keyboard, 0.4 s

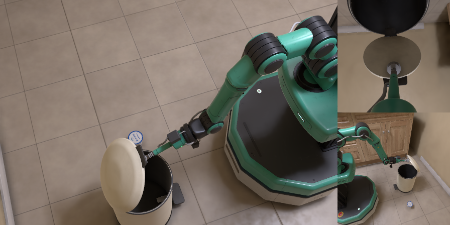R -94 1309 531, -86 33 -38, 40 -1 -92, 40. Camera 1823, 0 88 48, 100 0 0

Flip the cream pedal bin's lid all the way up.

> a78 r29 s30 k2 j5
